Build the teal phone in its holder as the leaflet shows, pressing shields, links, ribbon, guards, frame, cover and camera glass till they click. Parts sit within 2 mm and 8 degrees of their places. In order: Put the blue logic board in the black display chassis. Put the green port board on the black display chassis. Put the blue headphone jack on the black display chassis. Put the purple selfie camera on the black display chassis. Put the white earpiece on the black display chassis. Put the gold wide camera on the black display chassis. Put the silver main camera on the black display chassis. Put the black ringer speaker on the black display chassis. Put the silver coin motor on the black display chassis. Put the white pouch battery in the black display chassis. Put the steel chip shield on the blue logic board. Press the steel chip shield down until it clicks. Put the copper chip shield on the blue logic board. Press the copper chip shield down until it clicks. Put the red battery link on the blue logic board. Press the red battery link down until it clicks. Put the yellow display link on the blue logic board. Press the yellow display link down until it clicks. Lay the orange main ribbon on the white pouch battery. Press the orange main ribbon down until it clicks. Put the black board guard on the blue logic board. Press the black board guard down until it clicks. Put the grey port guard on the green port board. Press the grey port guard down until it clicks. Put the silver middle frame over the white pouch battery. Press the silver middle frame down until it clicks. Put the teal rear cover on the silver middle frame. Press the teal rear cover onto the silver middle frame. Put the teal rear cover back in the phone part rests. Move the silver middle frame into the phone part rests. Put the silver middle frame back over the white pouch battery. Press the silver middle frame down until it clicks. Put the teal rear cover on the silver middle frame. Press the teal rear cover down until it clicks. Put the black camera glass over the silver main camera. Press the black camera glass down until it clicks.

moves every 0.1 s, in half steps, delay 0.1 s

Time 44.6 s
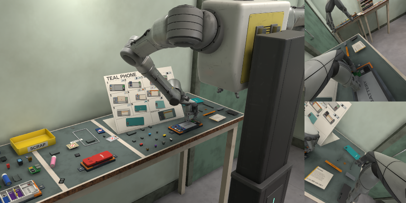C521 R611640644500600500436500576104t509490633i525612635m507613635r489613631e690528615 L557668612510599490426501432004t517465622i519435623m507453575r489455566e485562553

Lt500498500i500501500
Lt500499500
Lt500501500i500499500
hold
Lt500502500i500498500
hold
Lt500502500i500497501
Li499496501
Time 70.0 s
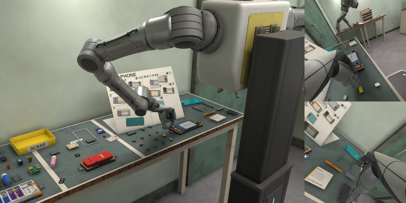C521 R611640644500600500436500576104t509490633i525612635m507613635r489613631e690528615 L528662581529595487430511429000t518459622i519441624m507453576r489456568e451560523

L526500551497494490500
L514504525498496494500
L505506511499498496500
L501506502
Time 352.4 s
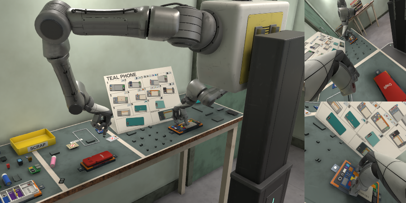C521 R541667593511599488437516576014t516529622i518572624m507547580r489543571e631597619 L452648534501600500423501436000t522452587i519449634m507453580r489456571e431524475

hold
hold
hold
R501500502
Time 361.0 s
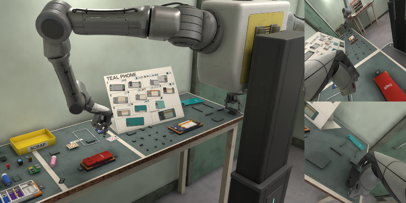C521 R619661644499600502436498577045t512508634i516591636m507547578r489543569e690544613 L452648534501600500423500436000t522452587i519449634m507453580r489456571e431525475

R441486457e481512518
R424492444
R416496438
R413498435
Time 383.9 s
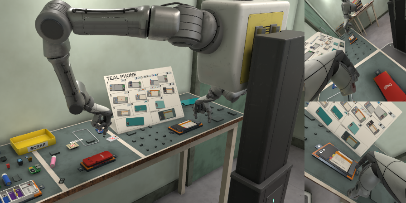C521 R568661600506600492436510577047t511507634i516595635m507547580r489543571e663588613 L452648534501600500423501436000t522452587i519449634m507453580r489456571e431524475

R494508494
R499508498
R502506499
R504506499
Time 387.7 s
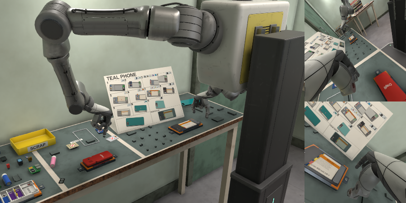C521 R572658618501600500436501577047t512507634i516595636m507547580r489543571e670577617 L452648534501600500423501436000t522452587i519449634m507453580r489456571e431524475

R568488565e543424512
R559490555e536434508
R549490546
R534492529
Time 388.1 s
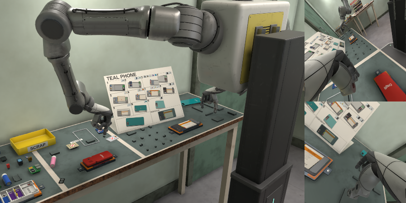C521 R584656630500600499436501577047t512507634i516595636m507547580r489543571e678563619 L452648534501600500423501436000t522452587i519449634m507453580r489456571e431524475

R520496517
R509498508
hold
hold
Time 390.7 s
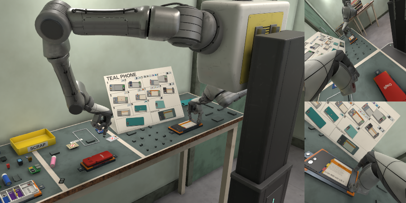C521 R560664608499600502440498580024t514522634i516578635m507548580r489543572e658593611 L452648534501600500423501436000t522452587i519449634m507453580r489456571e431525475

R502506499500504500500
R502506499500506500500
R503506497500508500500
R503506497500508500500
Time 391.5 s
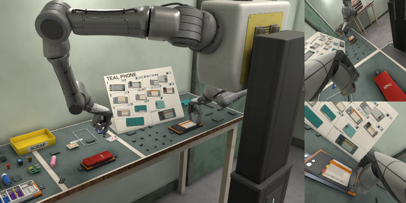C521 R560664607499600501444499583024t514522634i516579635m507548580r489543572e658595610 L452648534501600500423501436000t522452587i519449634m507453580r489456571e431525475

R502494501e496494507
R502488499e498494507
R501482498
R504478499500498500500t500500499
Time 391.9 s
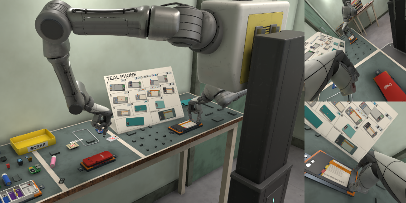C521 R560662608499600501445499583024t514523635i516579635m507548580r489543572e658594611 L452648534501600500423501436000t522452587i519449634m507453580r489456571e431524475

R512482507498498499500
R518488511498500499500
R518496511
R513500509
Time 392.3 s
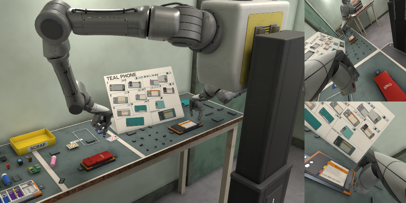C521 R562659609500600500444500583024t514523634i516579635m507548580r489543572e660591613 L452648534501600500423501436000t522452587i519449634m507453580r489456571e431524475

R507502504
R504500501
hold
hold
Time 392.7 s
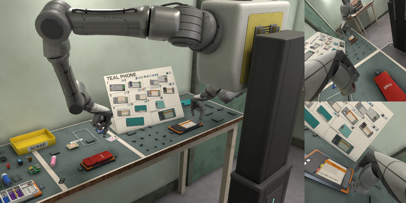C521 R564660610500600500444500583024t514523634i516579635m507548580r489543572e661590613 L452648534501600500423501436000t522452587i519449634m507453580r489456571e431524475

hold
Rt500499501i500502501m500499501
Rt498492502i501510502m499500512
Rt497480502i502521502m498513536
Rt496472500i506525500m498544550
Rt496475497i505522497m500557541
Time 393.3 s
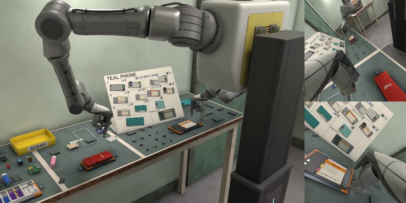C521 R564660610500600500444500583058t511505636i519600638m505560617r489543572e661590613 L452648534501600500423501436000t522452587i519449634m507453580r489456571e431524475

Ri507513497m502549519
Rm502529503
hold
hold
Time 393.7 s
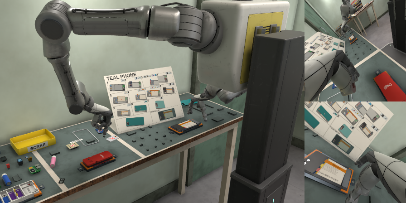C521 R564660610500600500444500583104t509490633i525610636m507611636r489543572e661590613 L452648534501600500423501436000t522452587i519449634m507453580r489456571e431524475

Lt500499502i499496501m500500501
Lt498501519i499481504m499499512
Lt493519541i499461505m498489534
Lt489543544i506446501m499459550
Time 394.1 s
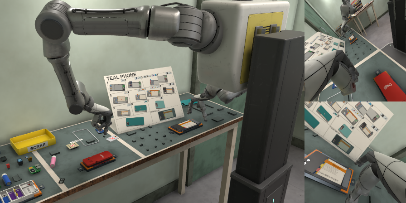C521 R564660610500600500444500583104t509490633i525610636m507613635r489543572e661590613 L452648534501600500423501436000t520454606i518434638m506453594r489456571e431524475

Lt489554527i505455497m500444541
Lt493538508i507473495m502447520
Lt497519499m501469504
Lt499508499
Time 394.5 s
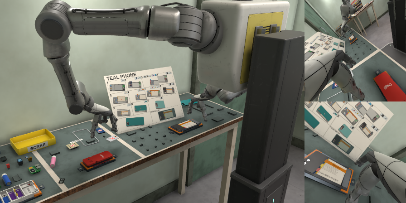C521 R564660610500600500444500583104t509490633i525610636m507613635r489543572e661590613 L452648534501600500423501436098t509506634i525392636m507392636r489456571e431524475

hold
R509498508t501506501i500499500m500497500 L495500506500502500500t501496500i500499499m500505500
R518494524500502500500t501509501i500495500m500493500 L483502520t501491501i500503500m500510500e499512517
R532490544t502512501i500493500m500490500 L466506540500502500500t502488501i500506499m500511500e500528527
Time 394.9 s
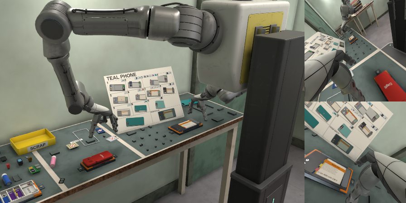C521 R565659612500600500445500583096t510495634i525606637m507610635r489543572e663588613 L450648536501600500423501436094t510505634i525395637m506393636r489456571e431525476

R546484563500504500500t502511500i501495499m500489500e535438527 L452510556500504500500t502489500i501504498m500511500e500540535
R554482575500506500500t502510500m500489500 L443512568502504499500t502490500m500510500e503552543
R558480581500506500500t501509500i500496499m500489500 L438512569502504499500t501492500i500503499m500505500e507556542
R557482579500506500500t501504500i500493499m500495500 L437514567t501496500i500505500m500505500e509562550
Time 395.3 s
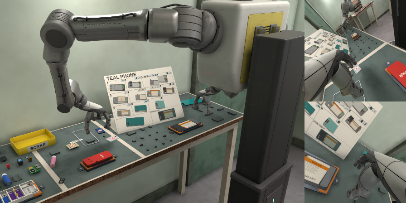C521 R575656626500600500447501585073t512508634i526600636m507596635r489543572e671574618 L439651549502600500421502439073t512492634i526400635m506406636r489456571e432535484

R557480579500506500500t501503500i500491500m500495500 L439514567500504500500t500497500i500506500m500504500
R557480579500506500500t501514499i500495500m500493499r500500499 L439512569501504502500i500505500e519562569
R559482578500506500500t500499500i500499500m500499500r500500499 L438512569502504501500i500505500e528572571
R558482581t500501500i500499500m500499500 L447514558t500490499i500505500m500505499r500500499e531574566
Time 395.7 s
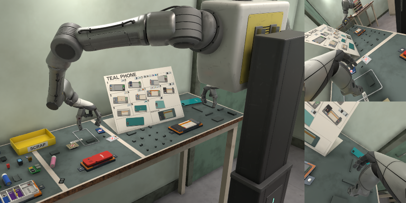C521 R587653643501600499451501587057t513517634i526592636m507589635r489543571e678560620 L426654563502600500419502441065t512489634i525407635m506409636r489456571e436547497

R557480579500504500500t499494500m500502501r500500501 L461510543501502502500t500500499i500501500m501500500r501500500
R550482566500506500500r500500501 L477506526t500501500i500501500
R535486546 L487506512
R520492523 L494506502m500499500
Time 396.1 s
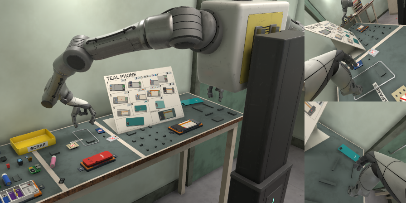C521 R597650657500600499453501589063t512512634i526591636m507591636r489543572e682549620 L420656570502600500419502442063t512488634i526409635m507410636r490456571e441556505

R510494512 L499504498r499500500e507526504
R504496505
L501500496
hold
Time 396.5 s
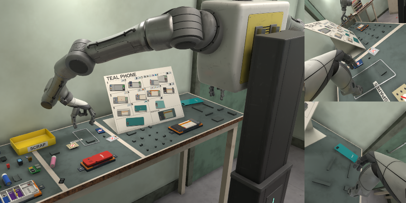C521 R599649659501600499454501589063t512511634i526591636m507591636r489543572e682548620 L420657571502600501419502442063t512489634i525409635m507409635r489457571e441558504

R501498498
L501498498
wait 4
L501498496
hold
hold
L501498496
hold
hold
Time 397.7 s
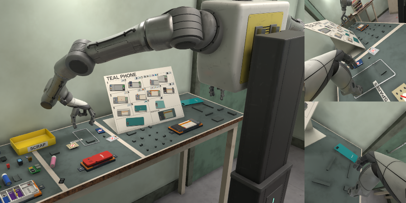C521 R599649659501600499454501589063t512511634i526591636m507591636r489543572e682548620 L420657570502600501419502442063t512489634i525409635m507409635r489457571e441559504

L509508487502502499500
L514520477
L520536469
L519544467
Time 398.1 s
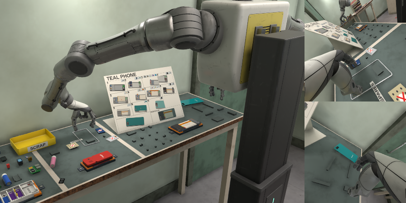C521 R599649659500600499454501589063t512511634i526591636m507591636r489543572e682548620 L422661567502600501418502442063t512489634i525409635m507409635r489457571e441560502

L515538474
L507524488
L503514497
L502508499
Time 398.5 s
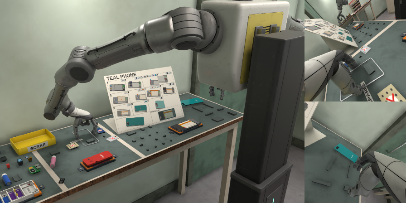C521 R599649659501600499454501589063t512511634i526591636m507591636r489543572e682548620 L423668564502600501418502442063t512489634i525409635m507409635r489457571e442564500

hold
hold
Lt500498500i500502500m500502500
Lt501495500i500505500m500505500
hold
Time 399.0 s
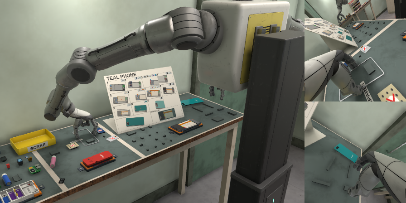C521 R599649659501600499454501589063t512511634i526591636m507591636r489543572e682548620 L423668564502600501418502442061t512488634i525411635m507410636r489457571e443565501

Lt501495500i500505500m500505500
L501502496i500505500m500501500
Lt501496500i500501500
Lt501496500
Lt501495500
hold
Lt500499500i500501500
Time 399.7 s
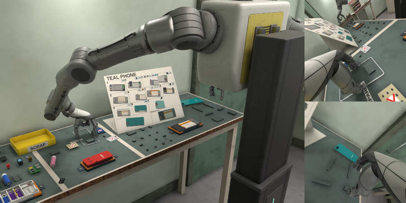C521 R599649659500600499454501589063t512511634i526591636m507591636r489543572e682548620 L423668564502600501418502442056t513485634i526414636m507411635r489456571e443565501

Lt500495500i500503500m500503499r500500499
Lt500491499i500505500m499505499r500500497
Lt501489499m499506499
L501498496t501489499r500500497
L501496496t501489499r500500497
L501488498t501489499i499505499m500506499r500500497
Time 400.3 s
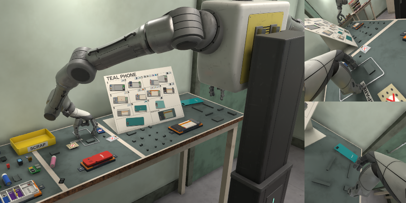C521 R599649659501600499454501589063t512511634i526591636m507591636r489543572e682548620 L423668564502600501418502442056t513485634i526414636m507411636r489456567e442565500

L501480498t501489499r500500497
L501468498
L503460495t500490499i500506500m500506499r500499497
L513452481500494500500t500494499i500505500m500505500r500499497
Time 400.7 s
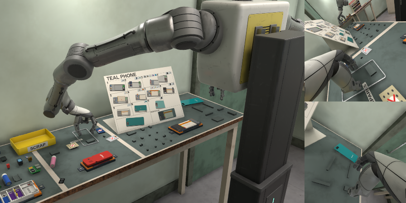C521 R599649659501600499454501589063t512511634i526591636m507591636r489543572e682548620 L423662564502600501418502442040t515474633i525419635m507417634r489456564e439559498

L526452467500488500500t499503501i501500501m500500501r500500507
L522468470502490499500t500502501i501501500m500502501
L510486486t500500501i500504500m500504500
Lm500505500
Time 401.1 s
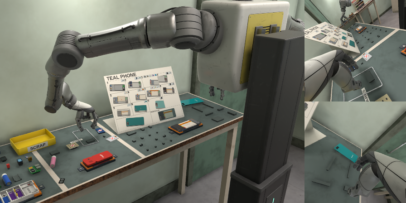C521 R599649658500600499454501589063t512511634i526591636m507591636r489543572e682548620 L427656559501600502422502437037t514475634i526422635m507420635r489456570e435549489

Lt501496500i500505500m500505500
L502498499500500500500t501497500i500504500m500504500
L501498498t500497500i500504500m500505500
Lt500497500i500504500m500505500
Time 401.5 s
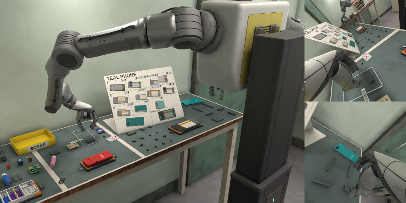C521 R599649659501600499454501589063t512511634i526591636m507591636r489543572e682548620 L427656560501600502422502437027t515471634i525428635m507427635r489456571e435549489

Lt500497500i500504500m500505500
L501498498t501497500i500504500m500505500
Lt501497500i500504500m500505500
Lt501497500i500505500m500505500
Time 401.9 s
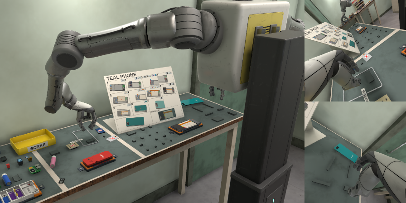C521 R599649659501600499454501589063t512511634i526591636m507591636r489543572e682548620 L427656560501600502422502437017t516467634i525434635m507434635r489456571e435549489

Lt501497500i500505500m500505500
Lt501496500i500505500m500505500
Li500505500m500505500
Lt501496500i500505500m500505500
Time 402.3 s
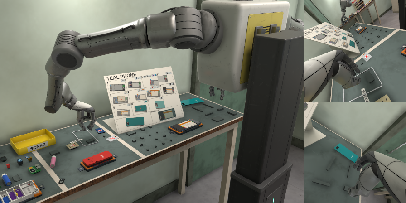C521 R599649659501600499454501589063t512511634i526591636m507591636r489543572e682548620 L427656560501600502422502437007t516463634i526440635m507440635r489456571e435549489

Lt501497500i500505500m500505500
Lt501496500i500505500m500505500
hold
L498504501t500503501i500493500m500492500
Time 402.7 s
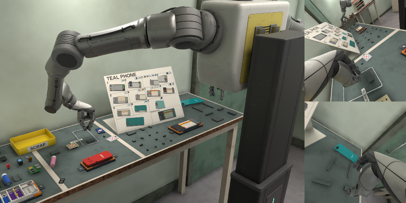C521 R599649659501600499454501589063t512511634i526591636m507591636r489543572e682548620 L427656560501600502422502437000t517459634i526445636m507445635r489456571e435549489

L495512504500504500500t499507500i500487500m500488500
L489522512500506500500t498511500i500485500m500485500
L482532518500508500500t498511500i500487500m500488500
L486530517500508500500t498511500i500489500m500488500
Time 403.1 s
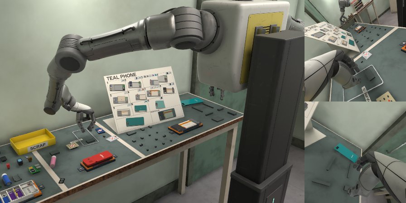C521 R599649659501600499454501589063t512511634i526591636m507591636r489543572e682548620 L425660562502600502420503440023t515469634i526430636m507430635r489456571e438556495

L494516508t498511500i500489500m500489500
L497510503499502502500t498511500i500489500m500489500
L496522501499502502500t498512500i500489500m500489500
L497530503500502500500t498510500i500490500m500490500
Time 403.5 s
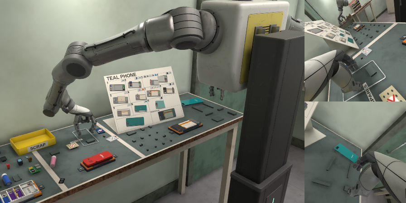C521 R599649659501600499454501589063t512511634i526591636m507591636r489543572e682548620 L423665564501600501418502443050t513482634i526416636m507416635r489456571e441561499

L499524502500502500500
L500514500
L501508496
Lt500502500
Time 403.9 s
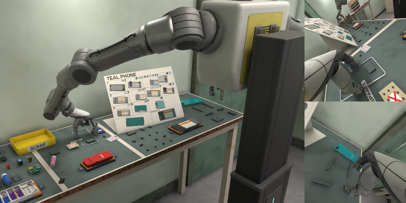C521 R599649659500600499454501589063t512511634i526591636m507591636r489543572e682548620 L423668565501600501418501443062t512487634i526410636m507409635r489456571e444566502

L501506496
hold
Lt500503500
hold
hold
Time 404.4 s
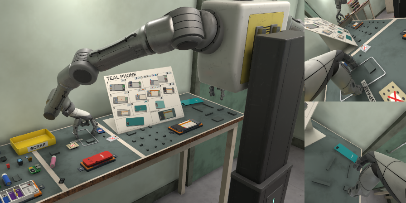C521 R599649659500600499454501589063t512511634i526591636m507591636r489543572e682548620 L423668565501600501418501443062t512488634i526410636m507409635r489456571e444566502

Lt500497500i500503500m500504500
Lt501496500i500505500m500505500
Lt501496500m500505500
Lt501495500i500499500m500499500
Lm500499500
hold
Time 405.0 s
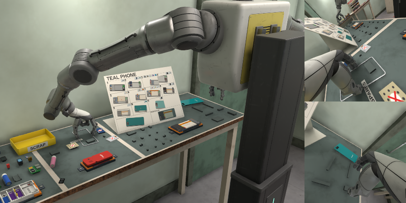C521 R599649659500600499454501589063t512511634i526591636m507591636r489543572e682548620 L422668565501600501418501443060t513486634i526410636m507410635r489456571e444567502

hold
Lt501495500
hold
Lt500500501
Lt500496500i500502500m500502500
Lt500491499i499504499m500505499r500500498
Lt501487499i499506500m500506499r500500497
Lt501488499r500500497
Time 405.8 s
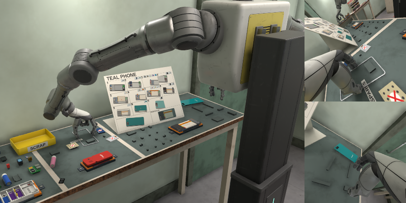C521 R599649659500600499454501589063t512511634i526591636m507591636r489543572e682548620 L422668565501600501418501443057t513485634i525412635m507411635r489456569e444567502

Lt501488499i500503500r500500497
Lt501488499r500500497
L505504496t501488499r500500497
L505502496t501488499r500499497
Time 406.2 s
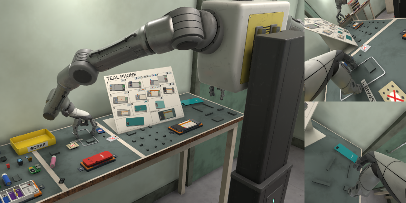C521 R599649659500600499454501589063t512511634i526591636m507591636r489543572e682548620 L422668565501600501418501443056t513485634i525414635m507411635r489456565e444567502

L505500496t501489499r500499497
L503496497t501489499r500499497
L503490497t501489499r500499497
L503482497t500489499
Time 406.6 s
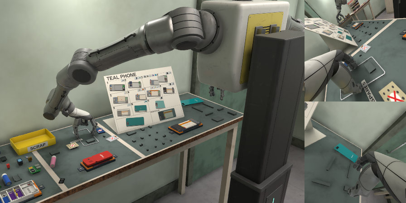C521 R599649659501600499454501589063t512511634i526591636m507591636r489543572e682548620 L423667565501600501418501443056t513484634i525413635m507410635r489455562e443565501

L503476495t500489499r500499498
L501472496t500489499r500499499
L501472498t500490499
L501478498t500490499
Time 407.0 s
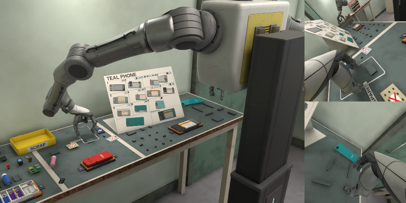C521 R599649659501600499454501589063t512511634i526591636m507591636r489543572e682548620 L423662565501600501418501443056t513483634i525413635m507410635r489454560e440560499

L501486498t500490499
L501492498t500490499
Lt500490499
Lt500490499
